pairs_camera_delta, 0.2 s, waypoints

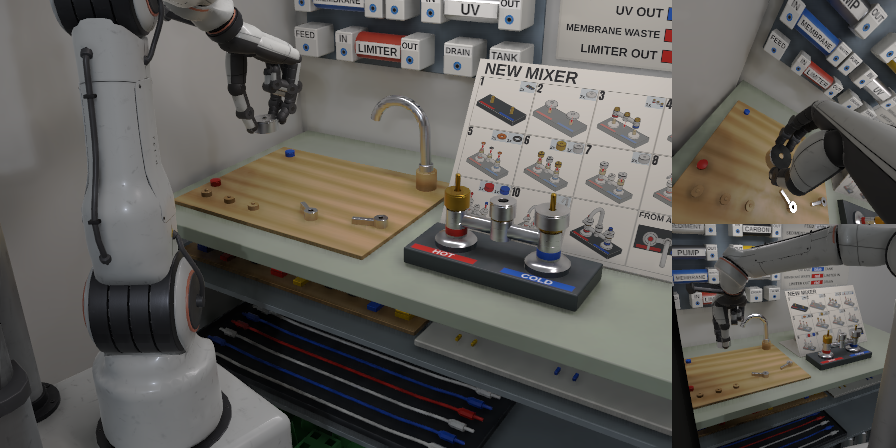R -130 -197 1400, 7 89 46, 69 -37 62, 41, tips 21 34 177, 34 96 178, 8 96 177, -14 60 80, -31 59 72. Base. Camera 587, -4 -90 -43

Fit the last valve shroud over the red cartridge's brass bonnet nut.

position x=+23 y=-27 z=-37 rotation rx=-0.1 ry=+1.0 rz=+0.9 grip=-14 thumb thumb_x=+2 thumb_y=+20 thumb_z=-4 index index_x=-2 index_y=-12 index_z=-3 middle middle_x=+0 middle_y=-7 middle_z=-2 ring ring_x=+0 ring_y=+0 ring_z=+0 little little_x=+1 little_y=+0 little_z=+1
